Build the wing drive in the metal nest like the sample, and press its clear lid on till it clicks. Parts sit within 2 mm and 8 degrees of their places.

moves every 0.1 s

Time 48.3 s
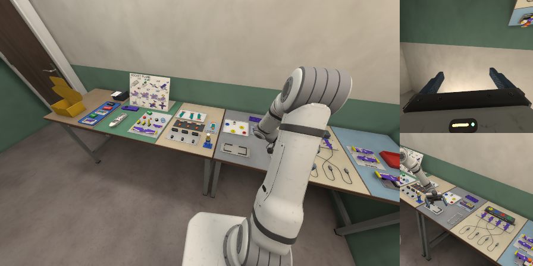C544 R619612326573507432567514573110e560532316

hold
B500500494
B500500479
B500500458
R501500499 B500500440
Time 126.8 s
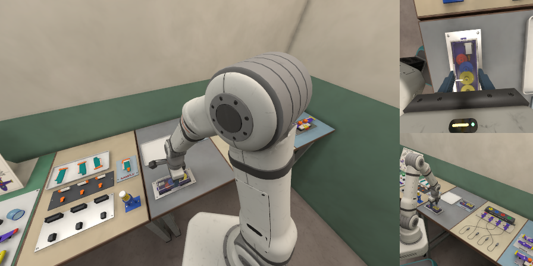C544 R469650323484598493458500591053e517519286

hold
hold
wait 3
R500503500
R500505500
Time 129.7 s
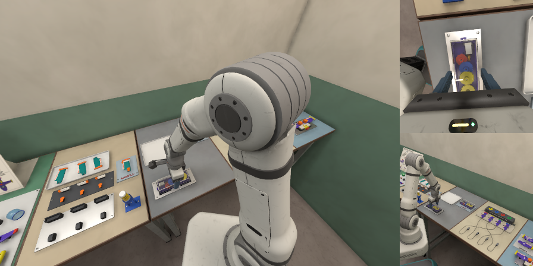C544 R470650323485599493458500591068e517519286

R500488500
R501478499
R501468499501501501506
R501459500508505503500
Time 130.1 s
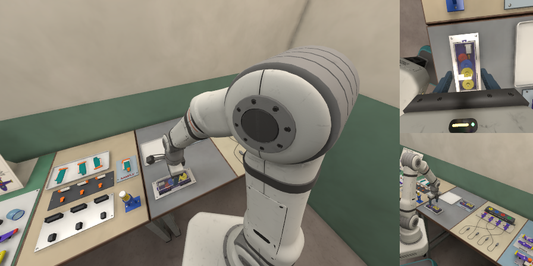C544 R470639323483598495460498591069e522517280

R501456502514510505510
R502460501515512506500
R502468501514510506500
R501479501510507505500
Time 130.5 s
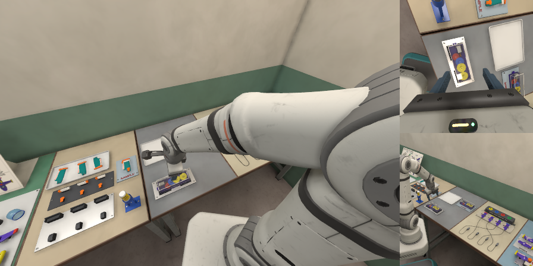C544 R471624324476595519475475594078e537513263

R500486501506505504500
hold
R500498500
hold
hold
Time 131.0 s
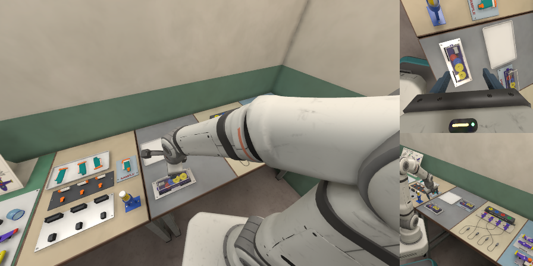C544 R471621324475594523479472594078e541512260

hold
hold
R500500500501500500500
hold
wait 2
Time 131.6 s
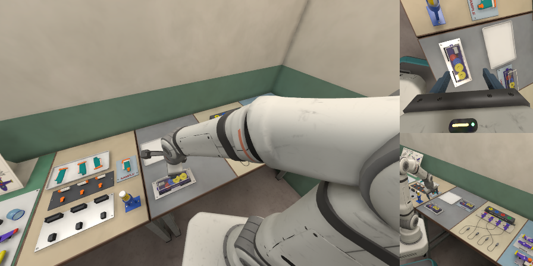C544 R471621324475594523479471593078e541512260

hold
hold
hold
hold
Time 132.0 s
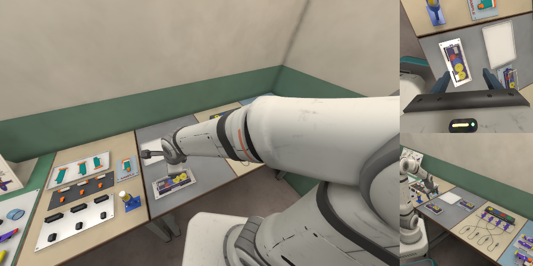C544 R471621324475594523479471593078e541512260

hold
hold
hold
hold
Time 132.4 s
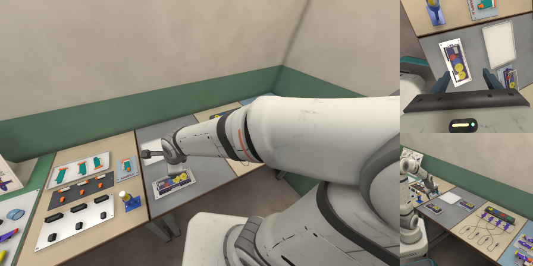C544 R471621324475594523479471593078e541512260

done
